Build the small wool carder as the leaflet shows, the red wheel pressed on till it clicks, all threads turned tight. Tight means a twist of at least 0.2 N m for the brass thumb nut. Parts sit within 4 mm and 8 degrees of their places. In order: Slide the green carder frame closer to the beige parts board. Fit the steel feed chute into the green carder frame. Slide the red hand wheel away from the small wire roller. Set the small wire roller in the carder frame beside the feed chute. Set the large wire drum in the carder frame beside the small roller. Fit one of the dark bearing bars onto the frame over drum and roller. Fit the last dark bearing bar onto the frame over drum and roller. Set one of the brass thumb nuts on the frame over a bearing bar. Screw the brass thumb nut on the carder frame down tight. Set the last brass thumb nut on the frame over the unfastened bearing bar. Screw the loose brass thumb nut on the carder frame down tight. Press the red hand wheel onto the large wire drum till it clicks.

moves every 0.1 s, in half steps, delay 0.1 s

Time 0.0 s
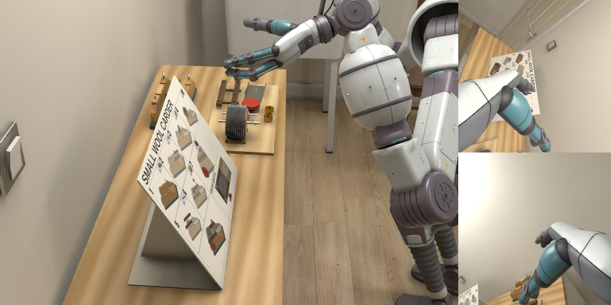C534 R544665750453520414414467539119t521486652i530630654m506630655e658759790 L508649578409516537529464589119t521513652i530370654m506370654e610722531

hold
B500501500
B499503500
B498507500
B497510500
B496514500
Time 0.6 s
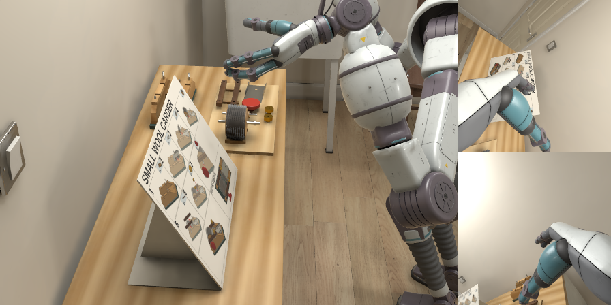C534 R544665749453519414414468539119t521486652i530630654m506630655e657759788 L508649577408516537529464589119t521513652i530370654m506370654e610722530

B495517500
B494520500
B493522500
B492525500
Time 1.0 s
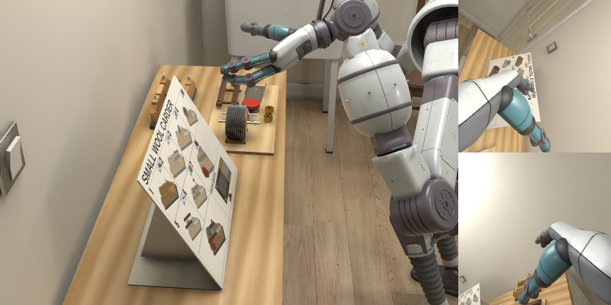C534 R542665741453519414414467539119t521486652i530630654m506630655e656759781 L506649570408516537529464589119t521513652i530370654m506370654e608722523

B491528500
B491530500
B490532500
B490534500
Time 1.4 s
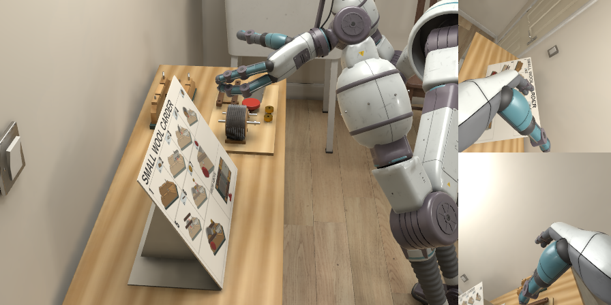C534 R539665729453519414414467539119t521486652i530630654m506630655e653759769 L504649558408516537529464589119t521513652i530370654m506370654e606722511

B489536500
B489537500
B488538500
B488539500
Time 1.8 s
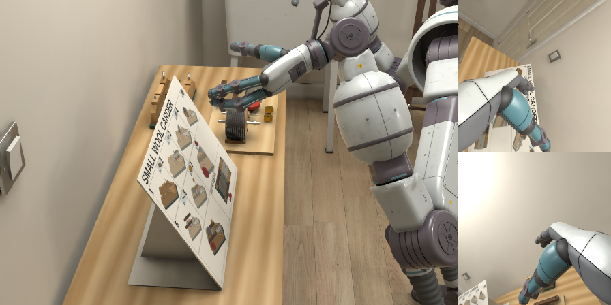C534 R536665714453519414414467539119t521486652i530630654m506630655e649759754 L500649542409516537529464589119t521513652i530370654m506370654e602722495

B488539500
B488539499
B488540499
B488540500
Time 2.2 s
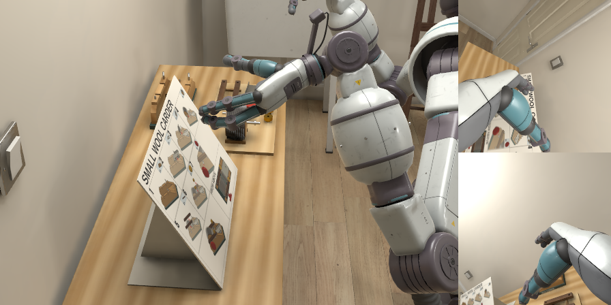C534 R532665696453520414414467539119t521486652i530630654m506630655e646759737 L496649525409516537529464589119t521513652i530370654m506370654e598722478

B489538500
B489537500
B489536500
B489535500
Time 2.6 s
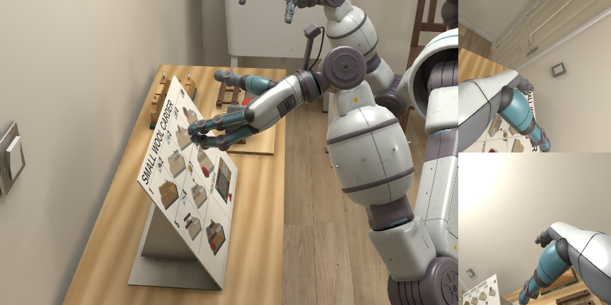C534 R528665680453520414414467539119t521486652i530630654m506630655e642759720 L492649508409516537530464589119t521513652i530370654m506370654e594722461

B490533500
B491531500
B491529500
B492526500
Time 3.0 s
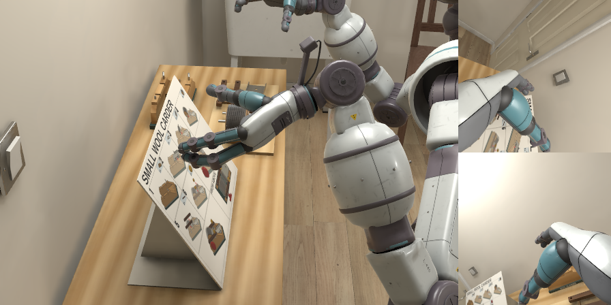C534 R525664665453520414414467539119t521486652i530630654m506630655e638759705 L488649493409516537530464589119t521513652i530370654m506370654e591722446

B493523500
B494521500
B494518500
B495515500
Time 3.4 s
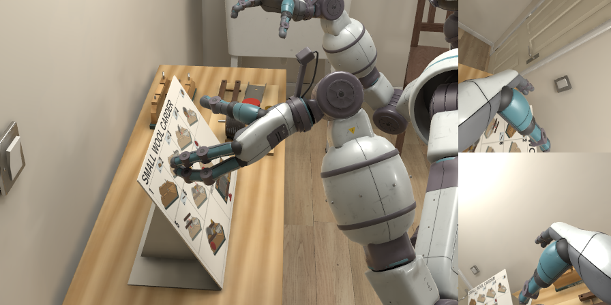C534 R522665654453520414414467539119t521486652i530630654m506630655e636759694 L486649483409516537530464589119t521513652i530370654m506370654e588722436

B496511500
B498508500
B499505500
hold
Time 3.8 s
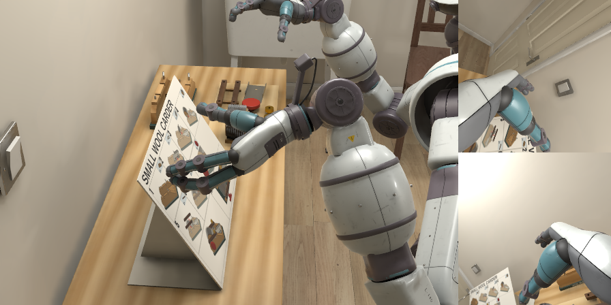C534 R521664649453520414414467539119t521486652i530630654m506630655e635759689 L485649477409516537530464589119t521513652i530370654m506370654e587722430

hold
hold
E496500
E478500
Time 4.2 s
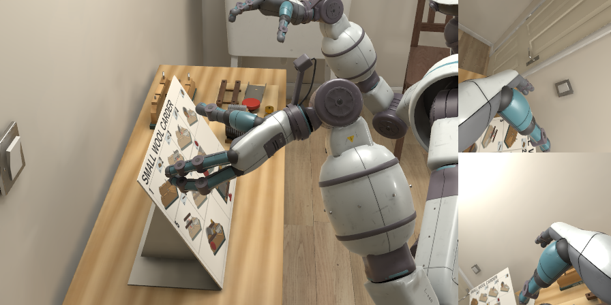C534 R521665649453520414414467539119t521486652i530630654m506630655e635759689 L485649477409516537530464589119t521513652i530370654m506370654e587722430

E448499
E413498
E385497
E370497
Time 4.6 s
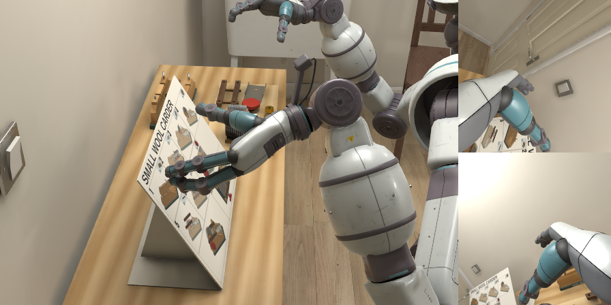C534 R521665649453520414414467539119t521486652i530630654m506630655e635759689 L485649477409516537530464589119t521513652i530370654m506370654e587722430

E371497
E387498
E418499
hold
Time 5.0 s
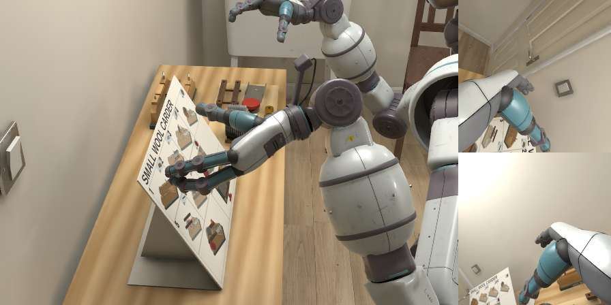C534 R521665649453520414414467539119t521486652i530630654m506630655e635759688 L485649477409516537530464589119t521513652i530370654m506370654e587722430

hold
hold
hold
hold
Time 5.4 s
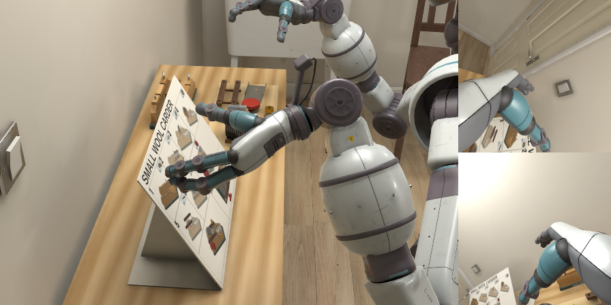C534 R521665649453520414414467539119t521486652i530630654m506630655e635759688 L485649477409516537530464589119t521513652i530370654m506370654e587722430

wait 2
R494504502503500498500t500502501i500498501m500497500
R487510502508500497500t500506501i500494501m500494500
R479518504514500496500t500509501i500491501m500491500
R470526506519500492500t500510501i500490500m500490500
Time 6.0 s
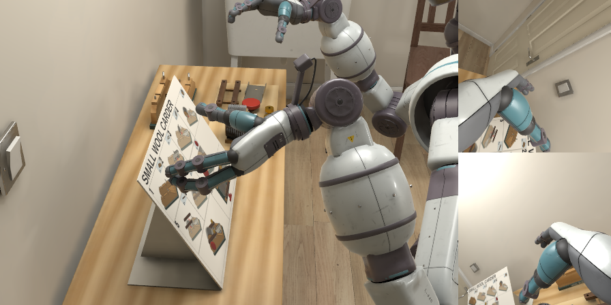C534 R520666649453522414414467538118t521489653i530627654m506627654e634758690 L485649477409516537530464589119t521513652i530370654m506370654e587722430

R461530507522500490500t500510500i500490500m500489500
R460532508524500489500t500511500i500490500m500489500
R460532508525502488500t500511500i500490500m500489500
R461532507527502489500t500511500i500489500m500489500
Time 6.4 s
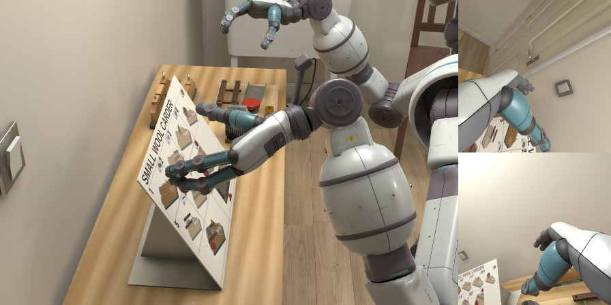C534 R512673650456538419411468533091t522502653i530613655m506614654e631752695 L485649477409516537530464589119t521513652i530370654m506370654e587722430

R460532505525500491500t500511500i500489500m500489500
R458532506525500491500t500510500i500489500m500489500
R460532508525502491500t500510500i500489500m500489500
R461534507525502488500t500509500i500489500m500489500
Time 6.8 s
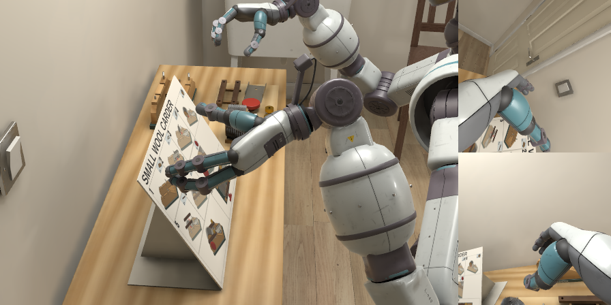C534 R503680652459556428409469527064t522515653i530600655m506600655e626744700 L485649477409516537529464589119t521513652i530370654m506370654e587722430

R460532505525502488500t500509500i500495500m500495500
R458532506525500491500t500502500i500496500m500495500
R457534505525500491500t500503500
R459534503525502491500t500501500i500497500m500499500
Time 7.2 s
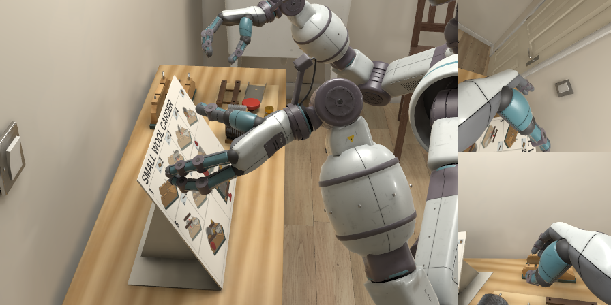C534 R495688654464571440407472522045t522525653i530590655m506591655e620737703 L485649477409516537529464589119t521513652i530370654m506370654e587722430

R459532503525502491500t501511498i500492498m500497499
R460532505525500491500t500502500i500499500m500499500
R460534505525500491500i500502500
R459534503527500489500
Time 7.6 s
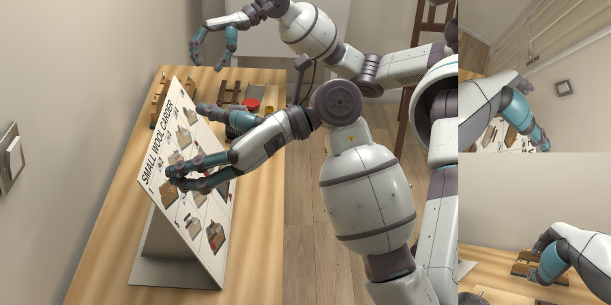C534 R486696656470584454405476518034t522531653i530584654m506588654e613730704 L485649477409516537529464589119t521513652i530370654m506370654e587722430

R457534505527502489500
R459534503524502489500
R462532504522500490500
R465528502522500493500
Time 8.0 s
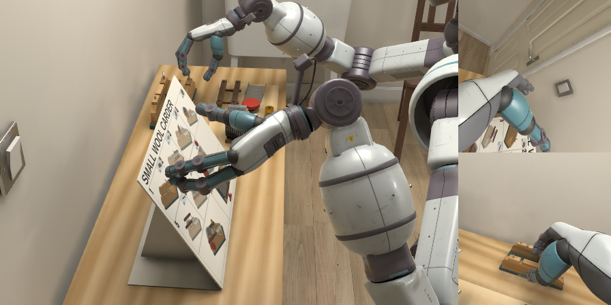C534 R477704657477593471403481514040t522528653i530588654m506588654e606723702 L485649477409516537529464589119t521513652i530370654m506370654e587722430

R473522503518500495500
R482514502512500497500
R493506500
hold
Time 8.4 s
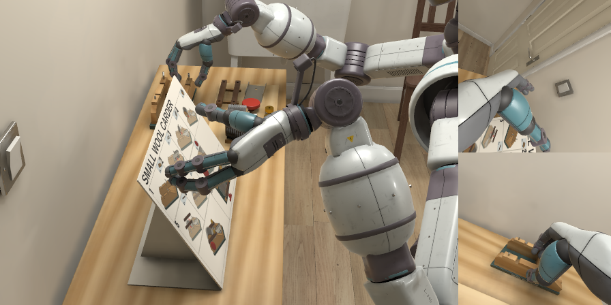C534 R472709659482597483402484512040t522528653i530588654m506588654e600719700 L485649477409516537529464589119t521513652i530370654m506370654e587722430

R500500500
hold
hold
R502506496
R503514491
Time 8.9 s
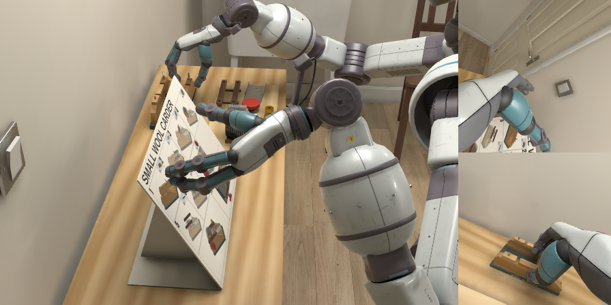C534 R471710658482597483402484512040t522528653i530588654m506588654e600719700 L485649477409516537530464589119t521513652i530370654m506370654e587722430

R503528491498502501500
R503540493
R502548496
R503544498
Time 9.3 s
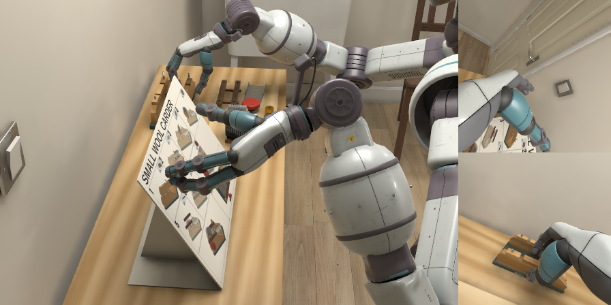C534 R472715657482597483402484513040t522528653i530588654m506588654e602722699 L485649477409516537530464589119t521513652i530370654m506370654e587722430

R511532498
R519516497
R527506497
R529504497
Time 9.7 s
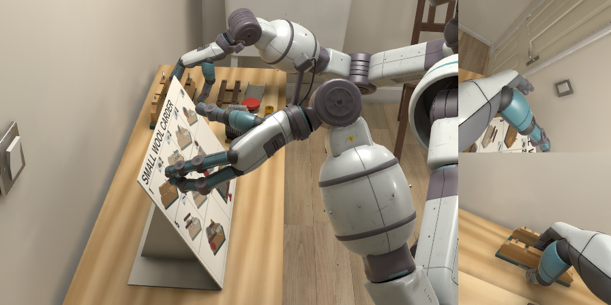C534 R474722656481597483402483513041t522528653i530590655m506590655e605727699 L485649477409516537530464589119t521513652i530370654m506370654e587722430

R534504497i500494500
R537504497i500489499m500490498
R534504497i500484498m500485497
R528504496i500479498m500480496
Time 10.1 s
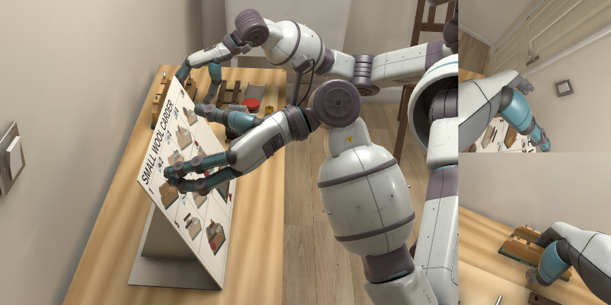C534 R478722656480597483402482513054t521528653i530602656m506602657e609729701 L484650477409516537529464589119t521513652i530370654m506370654e587722430

R512504497i500477497m500477495
R497506499501500497500i500475496m500475494e496494501
R497506499i500475495m501475493e497492502
Ri499477495m501477493
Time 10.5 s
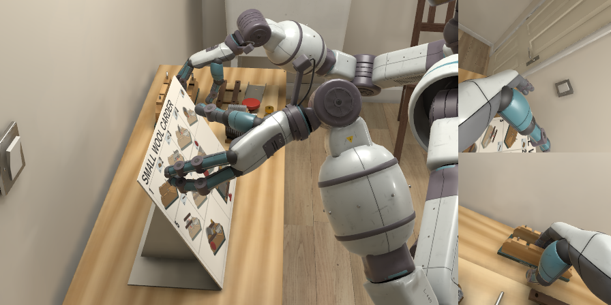C534 R479722656480597483402482513048t521527653i530596655m505596656e609729701 L484650477409516537529464589119t521513652i530370654m506370654e587722430

Ri499479496m501480494
Ri499481496
Rm500483494
hold
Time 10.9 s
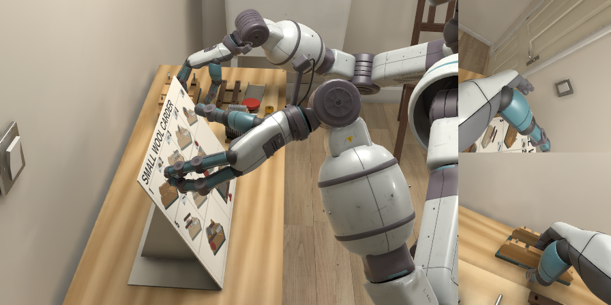C534 R478722656481597483402483513039t521527653i530586654m506587654e609728702 L484650477409516537530464589119t521513652i530370654m506370654e587722430

Rm500486495
Ri500488497m500488496
Rm500490496
Ri500491498
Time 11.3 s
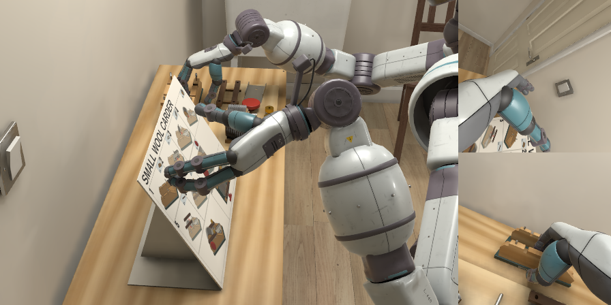C534 R478722656481597483402483513035t522528653i530583653m506583653e609728702 L484650477409516537530464589119t521513652i530370654m506370654e587722430

Ri500493499m501492497
Ri500494499m501494498
Ri500496499m501495498
Ri500497499m500496498
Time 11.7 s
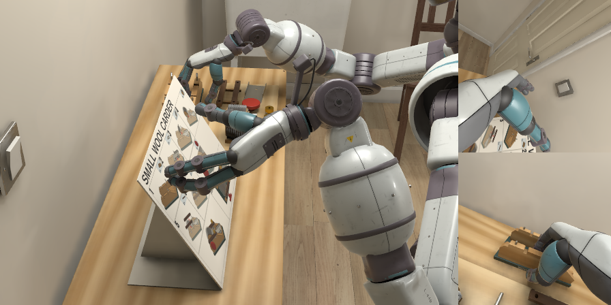C534 R479722656481597483402483513034t522528653i530582654m506583653e609728702 L484650477409516537530464589119t521513652i530370654m506370654e587722430

Ri500498500m500497499
R504500499t500501500i500499500
R504490499t500497500i500504500m500502500
R502478499t500494500i500509500m500507500
R502456499t500490500i500514500m501513500
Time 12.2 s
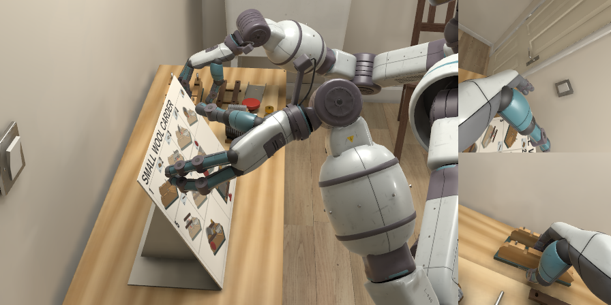C534 R479722656481597483402483513036t522527653i530583654m506584653e609728702 L485649477409516537530464589119t521513652i530370654m506370654e587722430

R506442501t500490500i500514501m500515501
R516442506502500499500
R535456513502500496500
R561472522506502494500t500499500
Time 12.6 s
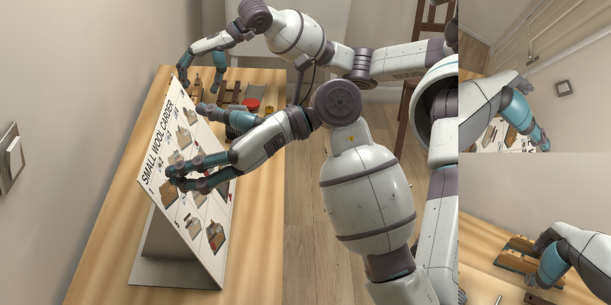C534 R481711656481597484402483513062t521517653i530599655m506599654e607723703 L485649477409516537530464589119t521513652i530370654m506370654e587722430

R583486531507504493500
R593496539506504491500
R594500547507504488500e564492549
R592500554507504488500e565486550
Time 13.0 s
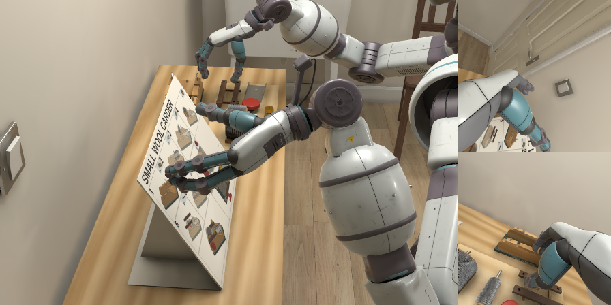C534 R497707662485598488402487514064t521516653i530600655m506601654e615722711 L485649477409516537530464589119t521513652i530370654m506370654e587722430

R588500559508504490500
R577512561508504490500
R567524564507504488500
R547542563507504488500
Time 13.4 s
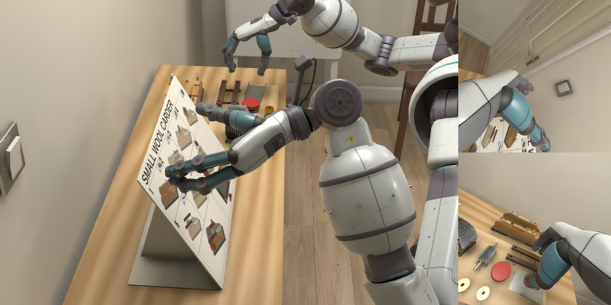C534 R516708675491599494402492517064t521516653i530600655m506601654e630720720 L485649477409516537530464589119t521513652i530370654m506370654e587722430

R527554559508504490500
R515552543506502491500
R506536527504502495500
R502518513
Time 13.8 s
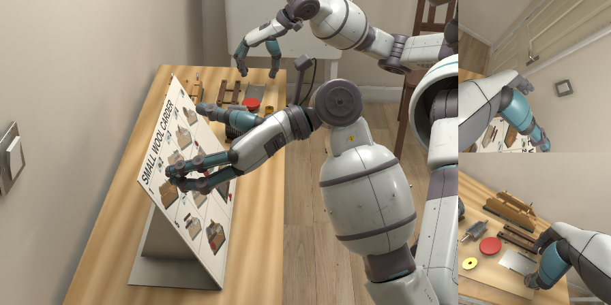C534 R524718687498600499402498519064t521516653i530600655m506601654e641721724 L485649477409516537530464589119t521513652i530370654m506370654e587722430

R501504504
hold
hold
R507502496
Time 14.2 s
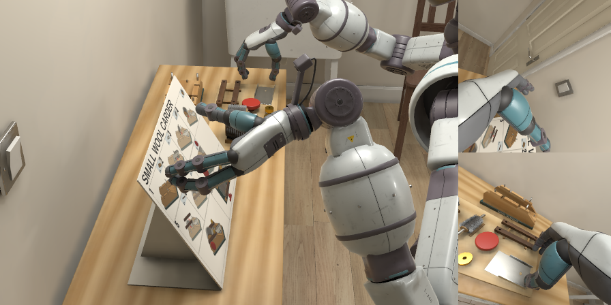C534 R524720689499600500402499520064t521516653i530600655m506601654e643722724 L485649477409516537530464589119t521513652i530370654m506370654e587722430

R514504493
R521504491502498499500
R523506492
R523506492500498500500
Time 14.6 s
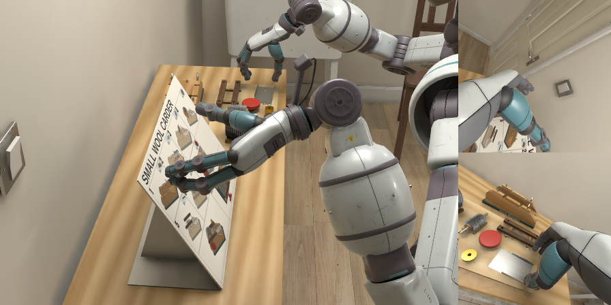C534 R527721687499600500402499520064t521516653i530600655m506601654e644722725 L485649477409516537530464589119t521513652i530370654m506370654e587722430

R519504492
hold
R503502498
R500502500
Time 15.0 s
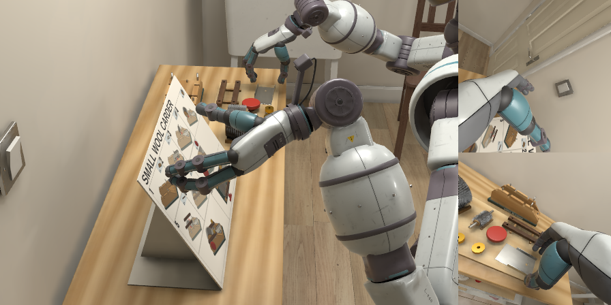C534 R531722686499600500402499519064t521516653i530600655m506601654e648723725 L485649477409516537530464589119t521513652i530370654m506370654e587722430

hold
hold
R500508500
R498516501
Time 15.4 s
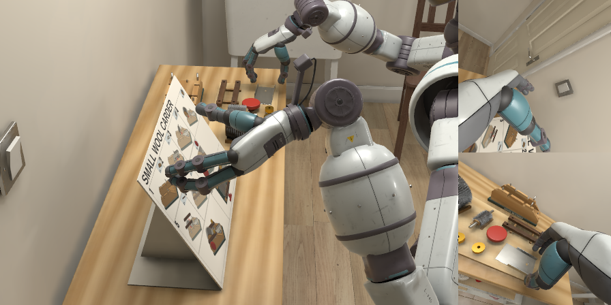C534 R531722686499600500402499519064t521516653i530600655m506601654e648723725 L485649477409516537530464589119t521513652i530370654m506370654e587722430

R498524501
R500528500e513504501
R500524500e513502501
R501516502
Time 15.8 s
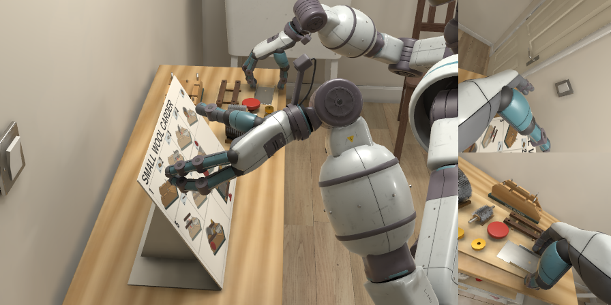C534 R530727686499600500402499519064t521516653i530600655m506601654e649725725 L485649477409516537530464589119t521513652i530370654m506370654e587722430

hold
R500504500
hold
Rt500504500i500496500m500497501
Rt500506500i500495500m500496501
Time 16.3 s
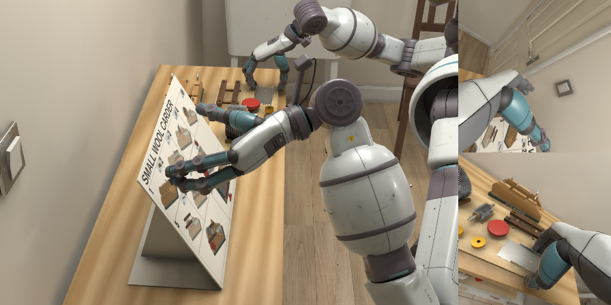C534 R530729686499600500402499519064t521516653i530600655m506601654e651725725 L485649477409516537530464589119t521513652i530370654m506370654e587722430

Ri500495500m500495500
Rt500504500i500495500m500494500
Rt500504500i500494500
Rt500499500m500499500
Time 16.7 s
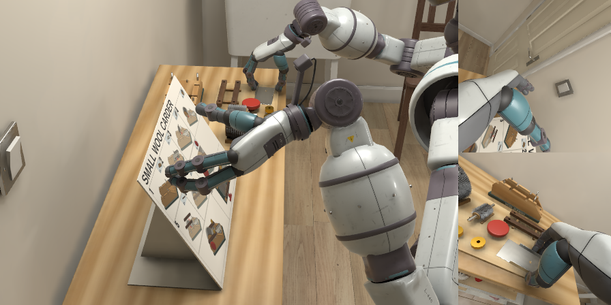C534 R530729686499600500402499519054t521521654i530596655m506595655e651725725 L485649477409516537530464589119t521513652i530370654m506370654e587722430

Rt500500499i500499500m500499500
Rt500510499i500494499m500496499
Rt501520497i500488498m500493498
Rt502526495i500484497m500491498
Ri500484497
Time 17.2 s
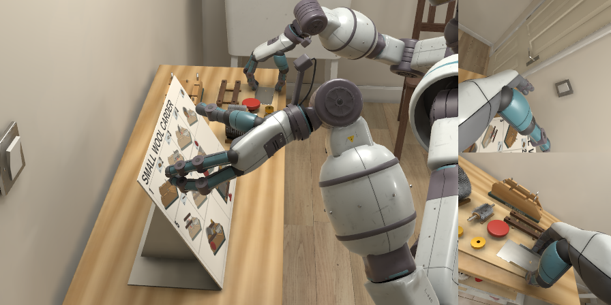C534 R530729686498600500402498519051t521523653i530594655m506594655e651725725 L485649477409516537530464589119t521513652i530370654m506370654e587722430

Rt502525495i500482497m500489498
Rm500489497
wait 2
R500492500
R497480499
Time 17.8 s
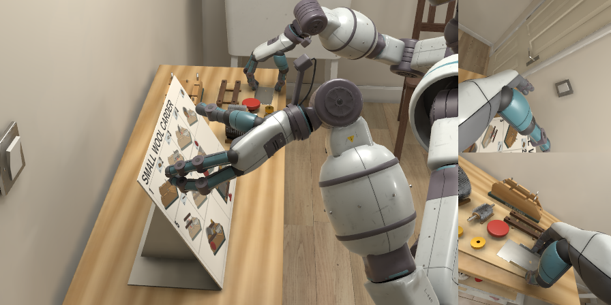C534 R530729686499600500402499519050t522523653i530594655m505594655e651725725 L485649477409516537530464589119t521513652i530370654m506370654e587722430

R488458501
R478442500500498500500
R463428498500496500500
R448422498500496500500
